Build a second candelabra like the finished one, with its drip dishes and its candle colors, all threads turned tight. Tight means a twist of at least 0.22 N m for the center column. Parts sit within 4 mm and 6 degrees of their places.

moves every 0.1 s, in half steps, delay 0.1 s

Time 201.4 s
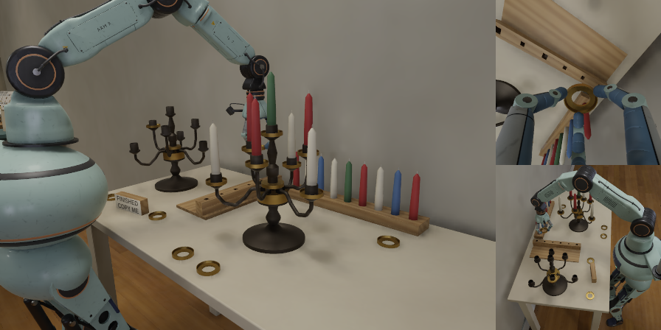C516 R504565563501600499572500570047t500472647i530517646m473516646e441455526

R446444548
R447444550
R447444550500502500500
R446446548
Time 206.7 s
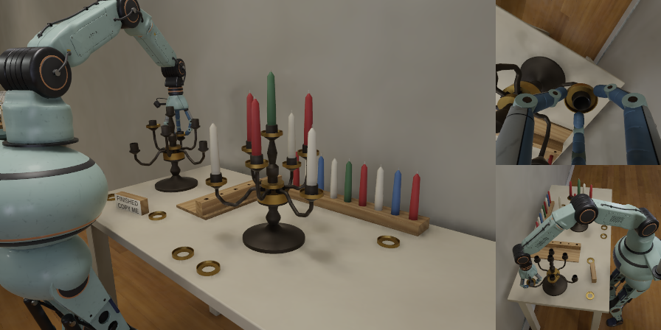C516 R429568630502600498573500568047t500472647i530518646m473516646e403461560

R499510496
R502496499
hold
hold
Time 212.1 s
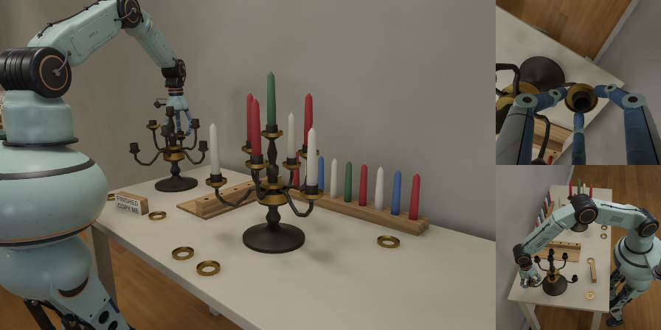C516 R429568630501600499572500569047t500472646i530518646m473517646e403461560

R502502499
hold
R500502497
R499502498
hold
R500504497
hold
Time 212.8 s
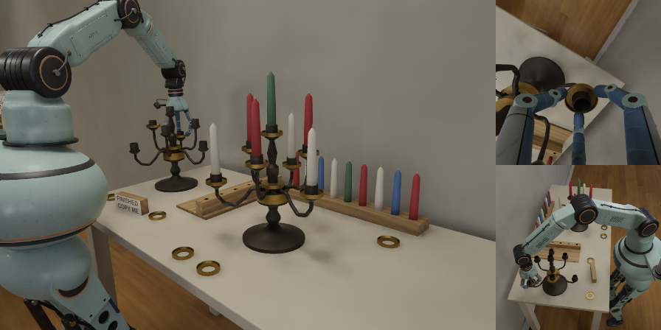C516 R429569630501600499572500569047t500472646i530518646m473517646e403462560

hold
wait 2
R500504500
hold
Ri484490494
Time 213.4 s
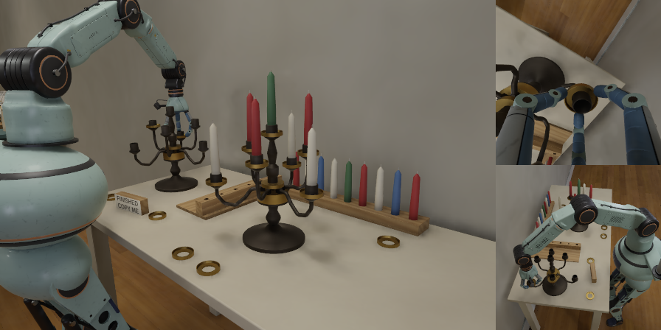C516 R429570630501600498572500569047t500472646i530518646m473517646e404462561

R500500497
hold
R500502497
R499504498
R499504498
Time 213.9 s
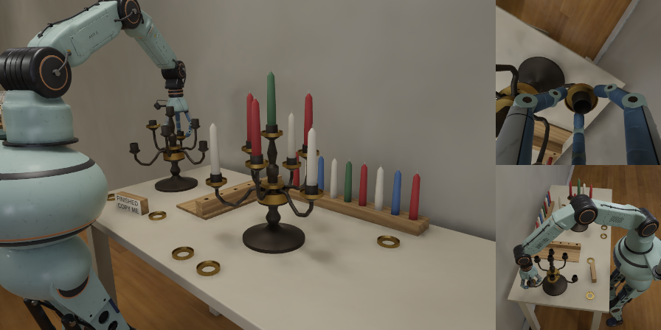C516 R429570630501600499572500569047t500472646i530518646m473517646e404462561

R500504497
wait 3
R500504497
hold
R500504500
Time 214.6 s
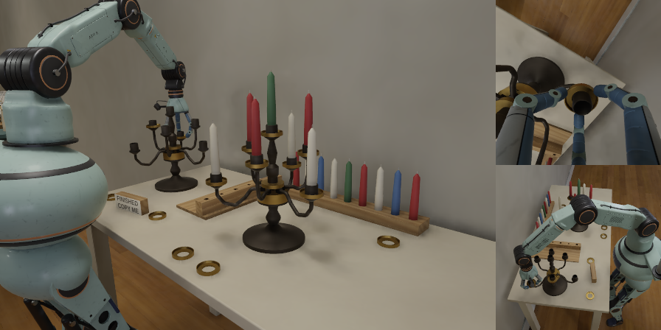C516 R429570630502600499572500569047t500472646i530518646m473517646e404462561

R500506500
hold
R500502500
Ri484492495
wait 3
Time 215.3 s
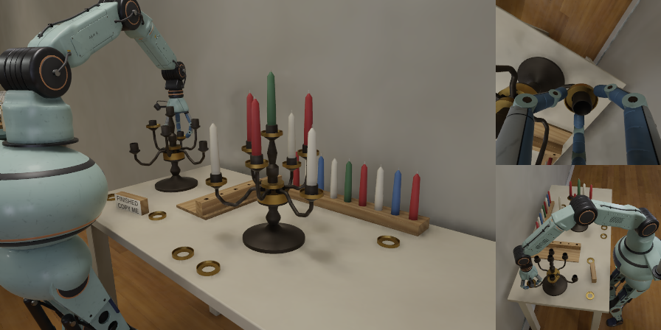C516 R429570630501600498572500569047t500472646i530518646m473517646e404463561

R502502499
R500500500
hold
hold
R500502500
R498504501
R500504500
R500502500
R501500502
hold
hold
R500504500
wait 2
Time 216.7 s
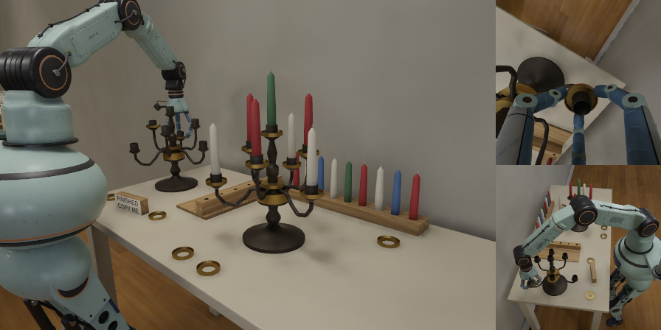C516 R429570630501600498572500569047t500472646i530518646m473516646e404463561

R504500499
R502500499
R499502498
hold
R500504500
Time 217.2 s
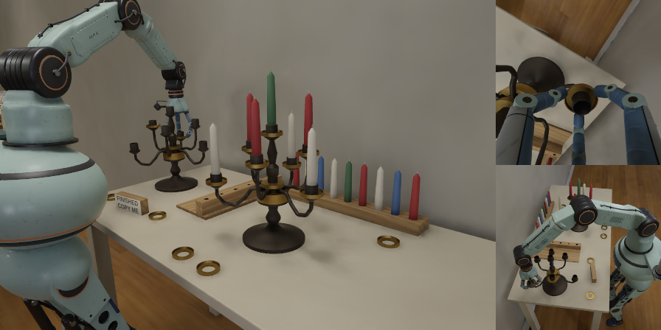C516 R429570630501600498572500569047t500472646i530518646m473517646e404463561

hold
R500504497
R499500496
R499500498
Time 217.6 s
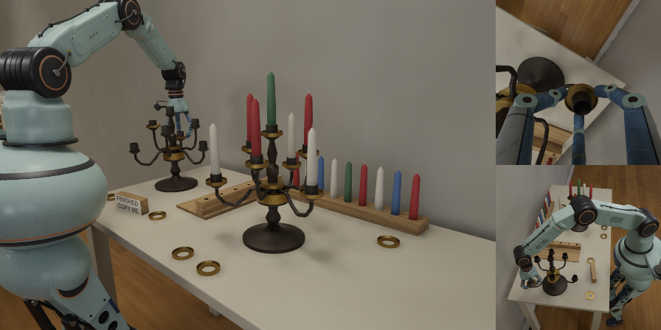C516 R429570630502600499572500569047t500473646i530518646m473517646e404462561

R500504500
Ri483491494m516491493
hold
R500504500
R500502497
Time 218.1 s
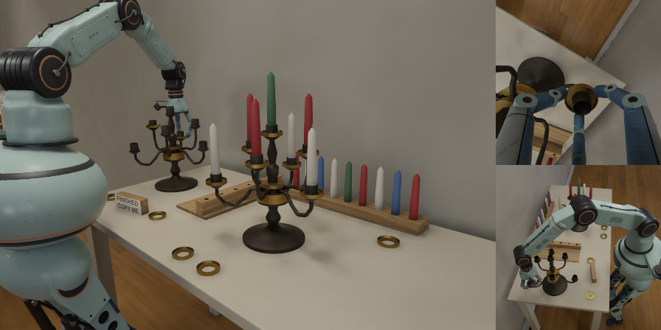C516 R429571630501600498572500569047t500473646i530518646m473517646e404463561

R499500498
hold
hold
R500504500
hold
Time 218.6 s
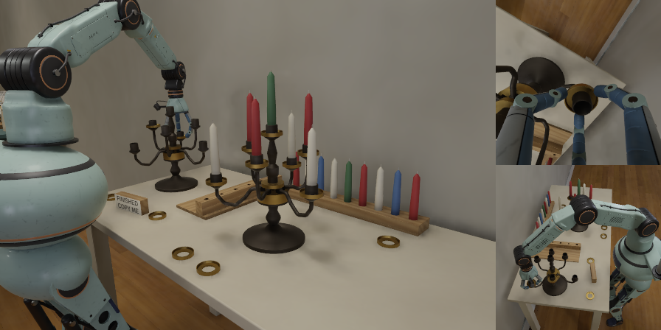C516 R429571630501600498572500569047t500473646i530518646m473517646e404463561

R499504498
R497502500
R500500500
hold
R501502502
hold
R500504500
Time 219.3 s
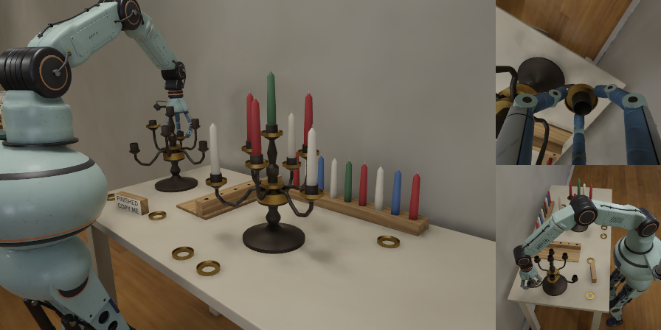C516 R429571630501600498572500569047t500473646i530518646m473517646e404463561

hold
R501500504
hold
R501502502
hold
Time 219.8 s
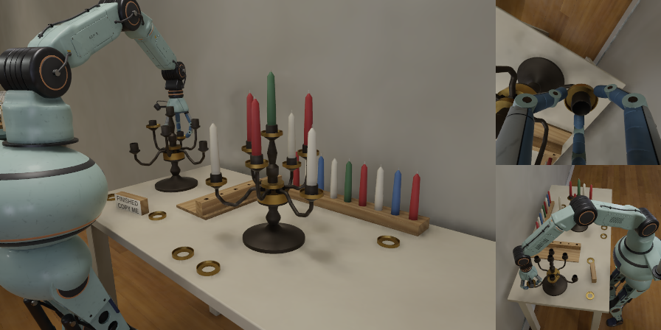C516 R429571630501600498572500569047t500473646i530518646m473517646e404463561

R500504500
hold
R500502500
R503500500
R503500500
hold
R500502500
R500504500
hold
R503502500t500509497m515491494
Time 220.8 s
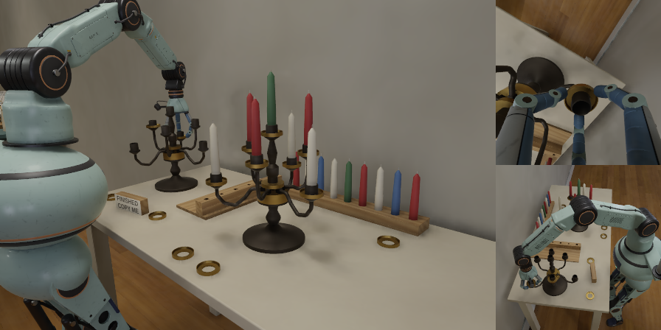C516 R429571630501600498572500569047t500473646i530518646m473517646e404463561

R503500500
R502500499
R502502499
R500504500
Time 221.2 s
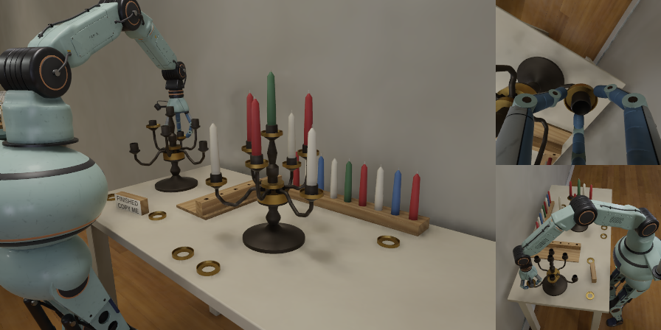C516 R429571630501600498572500569047t500472646i530518646m473516646e404463561

hold
R502504499
R505502496
R505500496
R502500496
R502498496
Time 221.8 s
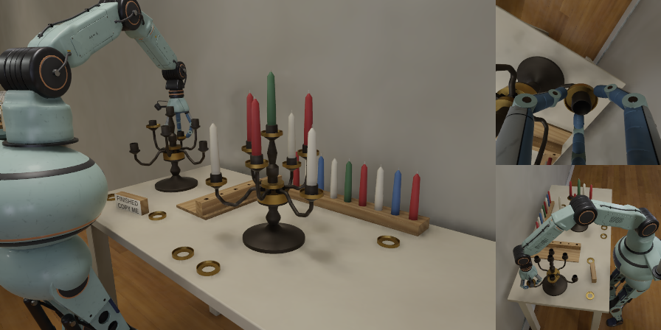C516 R429570630501600498572500569047t500472646i530518646m473516646e404463561

R502500499
R500502500
hold
R500504500
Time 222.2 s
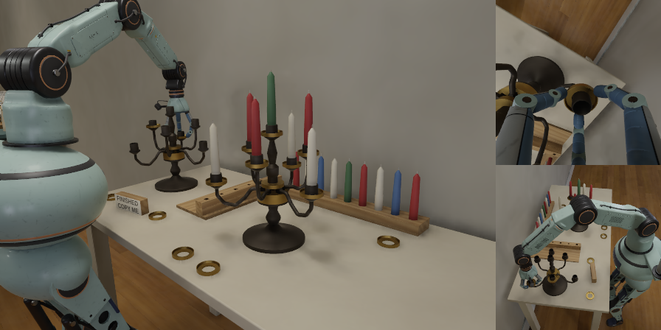C516 R429570630501600498572500569047t500472646i530518646m473516646e404463561

hold
R500504497
R501502494
R501500494
R499500498
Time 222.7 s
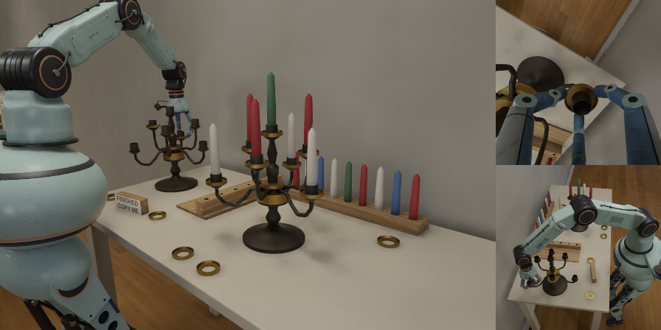C516 R429570630501600499572500569047t500472646i530518646m473517646e404462561

R498502501
R500504500
hold
R500504500
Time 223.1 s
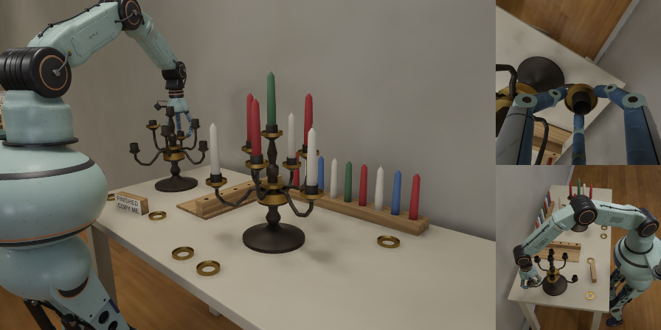C516 R429570630501600498572500569047t500472646i530518646m473517646e404463561

R500504497
R498500494
hold
R500502500
R500504500
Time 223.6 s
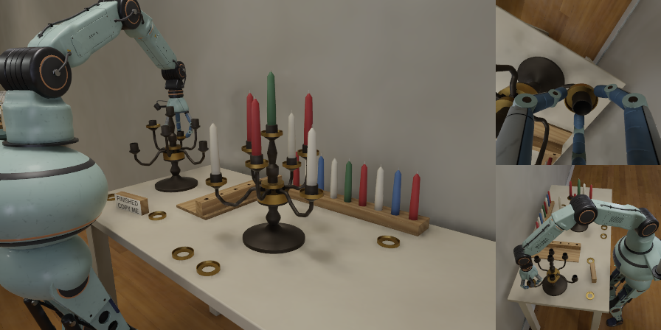C516 R429570630502600498572500569047t500472646i530518646m473517646e404463561

R500504500
R500506500
hold
R499502496
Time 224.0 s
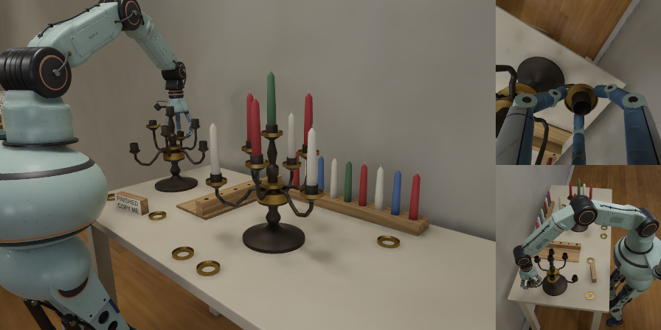C516 R429571630501600498572500569047t500472646i530518646m473517646e404463561

R499500498
R498502501
hold
R500504500
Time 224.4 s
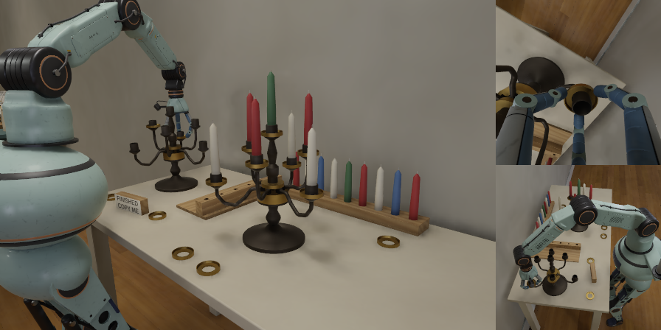C516 R429571630501600498572500569047t500472646i530518646m473517646e404463561

hold
R499502498
R496500498
R498500501
hold
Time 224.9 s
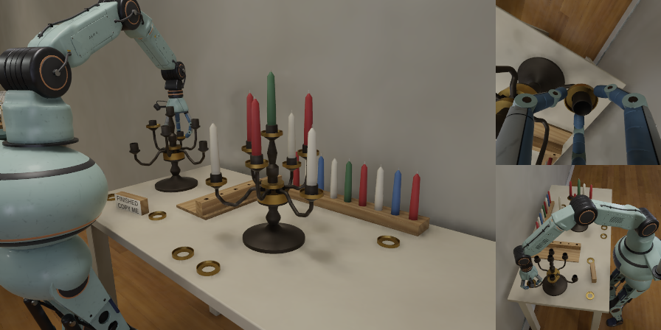C516 R429570630502600498572500569047t500472646i530518646m473517646e403463561

R500502500
R500504500
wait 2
R497500500
Ri484490494m515491495
R497500500
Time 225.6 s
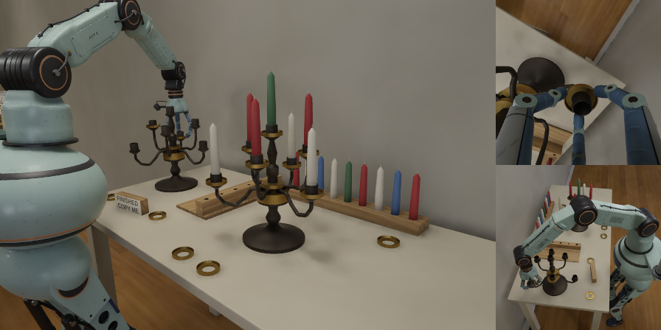C516 R428570630501600498572500569047t500472646i530518646m473517646e403463561

R498498501
hold
R500498503
R501496504
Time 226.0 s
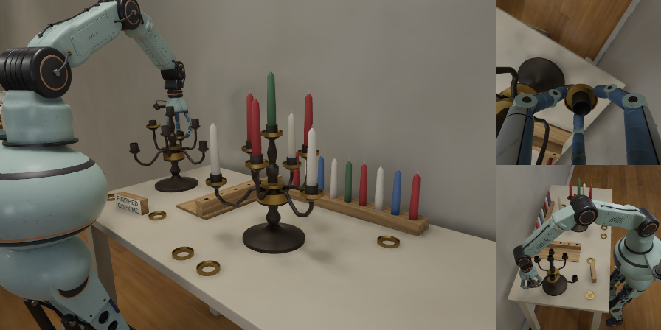C516 R428570630501600498572500569047t500472646i530518646m473516646e403463561

R500498503
R500502500
Rt500512497i486490495m512494496
hold
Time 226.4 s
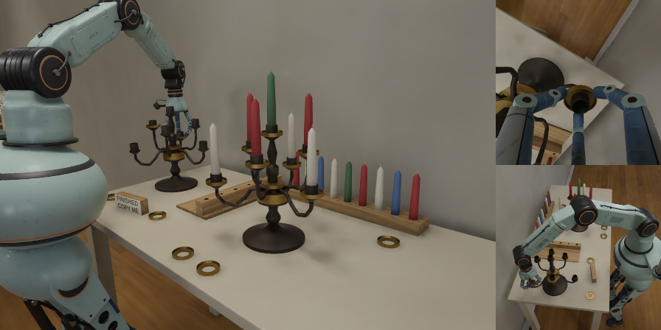C516 R428570631502600498572500569043t500472646i528517646m475514645e403463561

R502502499
R504502499
R504500499t500511496i486488495m513493495
R506498501
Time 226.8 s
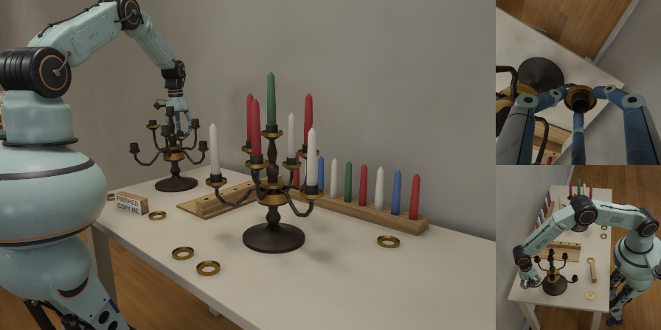C516 R429569631502600498572500569043t500473647i528517646m475515646e403463561

hold
R504500499
R503498498
R503498498
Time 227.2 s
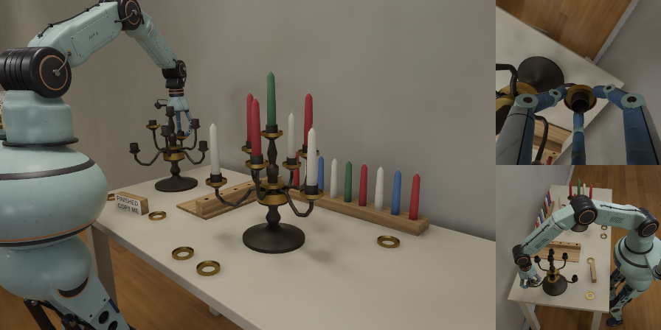C516 R429569630501600498572500569044t500472647i528517646m476515646e404462561

R502500499
R500504500
hold
R502504499
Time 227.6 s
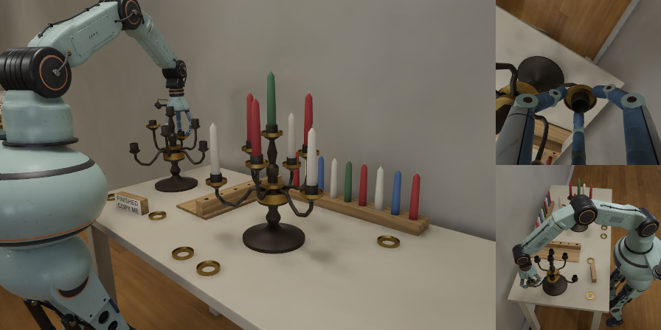C516 R429569630502600498572500569044t500472647i529516646m476515646e404463561

R500504500i486489494m511493495
R500506500
hold
R500504500
R500502500
hold
R502500499
R502500496
R502500496
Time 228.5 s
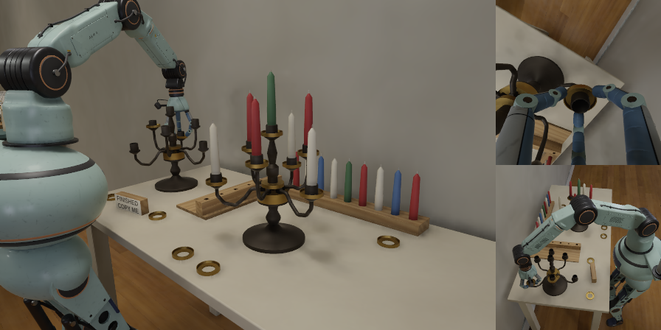C516 R429569630502600498572500569044t500472647i529516646m476515646e404462561

R502498496t501513495i486489495m510492496
R502498499
R500500500
R498504501
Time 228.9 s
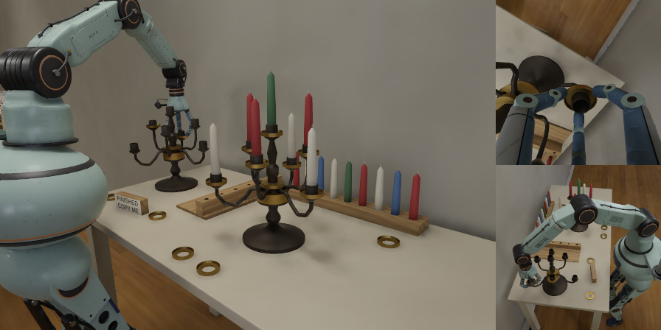C516 R430569630501600498572500569044t500472647i529516646m476515646e404462561

R500504500
R500504500
R502504499
R502502496
R501500494
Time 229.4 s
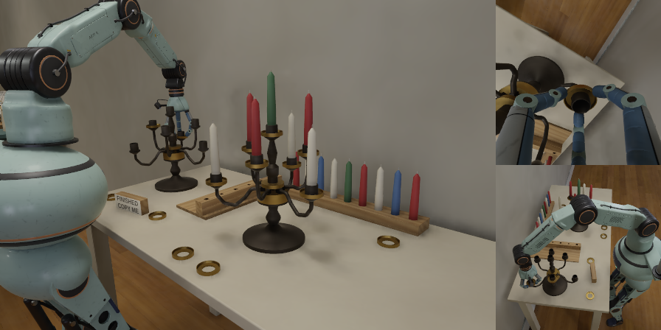C516 R429569630502600498572500569044t500472647i529516646m476515646e404462561

R499500498
R500502500
R500504500i486487494m509491496
hold
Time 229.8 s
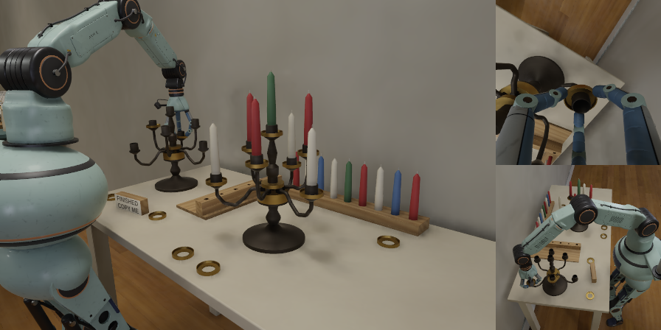C516 R429569630502600498572500569044t500473647i529516646m476515646e404462561

R500504497
hold
R499500496
R499502498
hold
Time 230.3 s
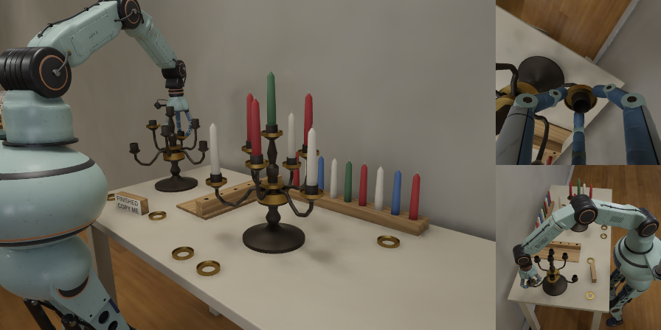C516 R429569630502600499572500569044t500473647i529516646m476515646e404462561

hold
R500504500
Rt501512496m508491496
hold
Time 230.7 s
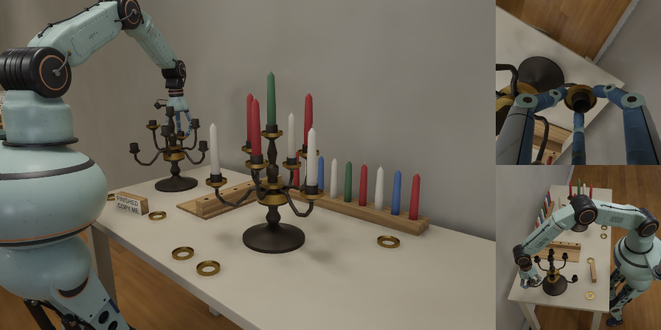C516 R429569630502600498572500569044t500472647i529516646m476515646e404462561

hold
R500500500
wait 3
Rt501508497i491492497m505494498
Rt500502499i498498499m501499499
Rt500498500i501501500m499501500
Rt500497500i503502500m497502500
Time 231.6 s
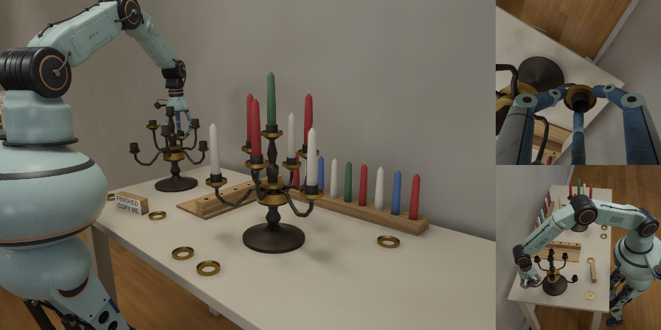C516 R429569630502600498572500569044t500471647i529516646m475514646e404462561

Rt500492500i506503500m493504500
Rt500487500i511506500m487507501
Rt500490499i507504500m488506500
Ri501501500m494503500
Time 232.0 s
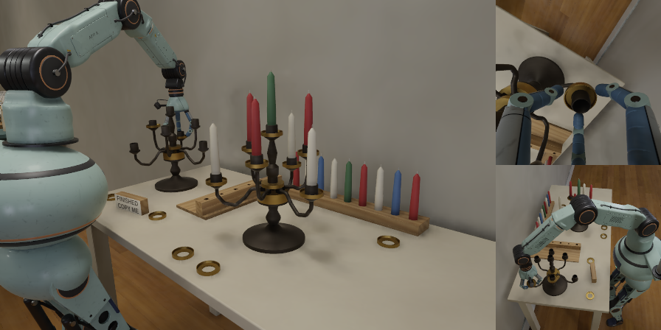C516 R429569630501600498572500569064t500461647i537521646m467519646e404462561

Rt500499500
hold
hold
hold
R502494499
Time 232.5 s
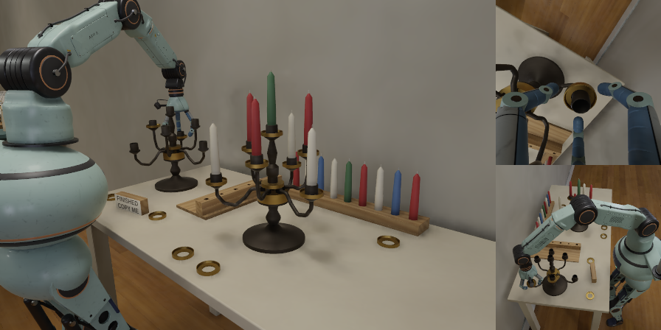C516 R429569630501600498572500569068t500458647i536521646m463521646e404462561

R502484496m501500501
R508466491500504500500
R514446486500508500500
R525426477500510500500
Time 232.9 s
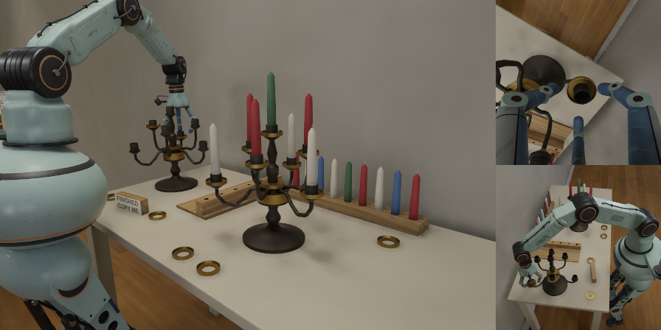C516 R430564629502600499574500568068t500458647i536521646m464521647e404460559

R535412470500514500500
R542404459498518501500
R545406451498520501500
R545418438500520500500
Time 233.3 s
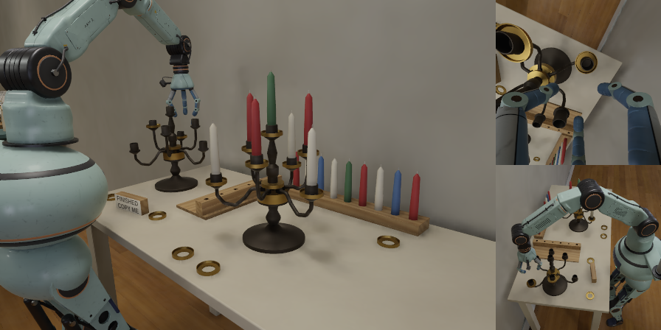C516 R439542620501600499582500557068t500458647i536521646m464521647e406445548

R540436425500520500500
R534458409497522500500
R529476395497522500500
R524490386500520500500
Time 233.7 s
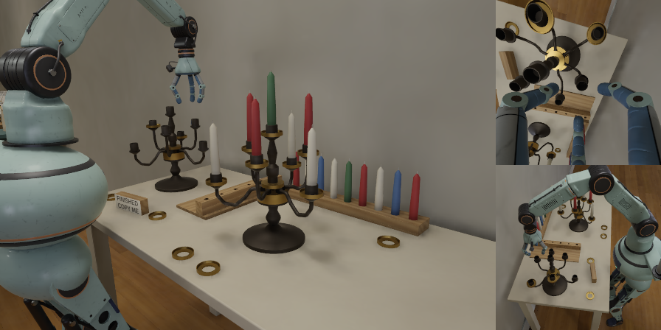C516 R447532601501600499590500544068t500458647i536521646m464521647e406433534

R522498380500520500500
R521502379498520501500
R519504380498522501500
R516512379500522500500
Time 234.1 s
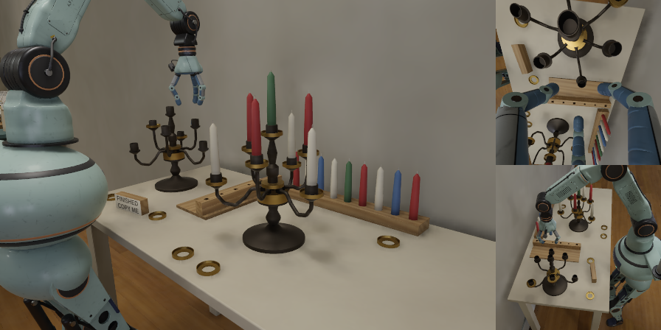C516 R452532574500600499596500529068t500458647i536521646m464521647e404423519

R512520383499520498500
R507530387497520500500
R504538387498520501500
R501544386498520501500
